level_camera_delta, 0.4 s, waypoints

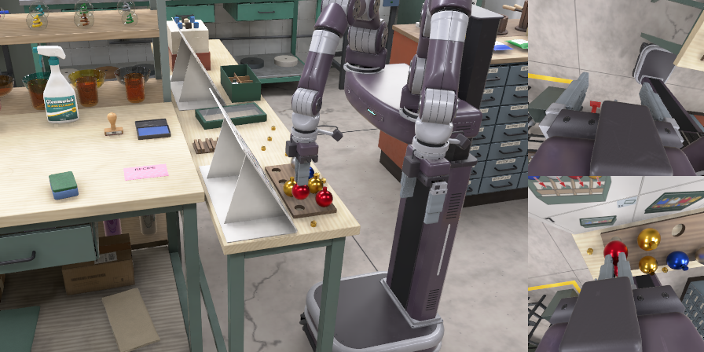R 120 736 1293, 0 100 0, -26 0 96, 11. L 345 616 984, 0 100 0, -27 0 96, 94. Base. Camera 841, 1 49 87, 100 -2 0

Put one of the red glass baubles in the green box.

R500447501500500500499 L500500500 B500500500
